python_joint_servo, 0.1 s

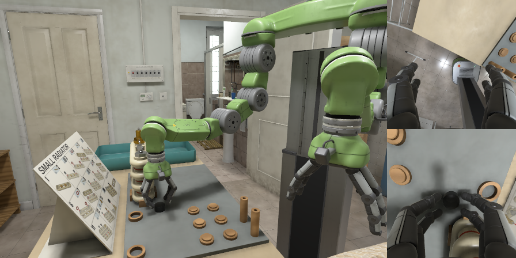R joints 6 8 44 46 139 120 152, 562 -246 48, 0 1 -100, 94 -33 -1, 38, tips 18 -27 147, 18 27 147, -18 27 147, -18 -27 147. L joints 8 -26 91 52 72 -162 154, 460 252 210, 0 0 -100, 0 -100 0, 126, tips 18 74 147, 18 -74 147, -18 -74 147, -18 74 147. Torso joints 835. Base. Camera 925 391 458, -62 -75 -21, -77 64 -2
right.servo_j([0.104, 0.134, 0.763, 0.801, 2.428, 2.103, 2.653])
right.gripper.move(0.038)
right.move_thumb(0.018, -0.027, 0.147)
right.move_index(0.018, 0.027, 0.147)
right.move_middle(-0.018, 0.027, 0.147)
right.move_ring(-0.018, -0.027, 0.147)
left.servo_j([0.144, -0.450, 1.594, 0.909, 1.265, -2.829, 2.691])
left.gripper.move(0.126)
left.move_thumb(0.018, 0.074, 0.147)
left.move_index(0.018, -0.074, 0.147)
left.move_middle(-0.018, -0.074, 0.147)
left.move_ring(-0.018, 0.074, 0.147)
torso.move(0.835)
base.move(0.000, 0.000, 0.000)

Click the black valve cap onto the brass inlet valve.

right.servo_j([0.104, 0.150, 0.710, 0.798, 2.462, 2.042, 2.686])
right.gripper.move(0.030)
right.move_thumb(0.018, -0.022, 0.147)
right.move_index(0.018, 0.021, 0.147)
right.move_middle(-0.018, 0.021, 0.147)
right.move_ring(-0.018, -0.022, 0.147)
left.servo_j([0.144, -0.451, 1.595, 0.910, 1.265, -2.829, 2.691])
